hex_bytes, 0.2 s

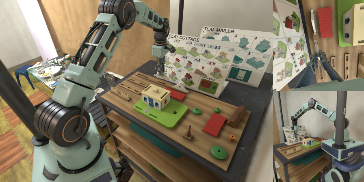R 99 496 813, 0 100 1, -56 1 -83, 8. Base. Camera 598, -7 61 79, 99 11 0

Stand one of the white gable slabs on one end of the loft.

80189E70B7EE7FA63AFFF800800800
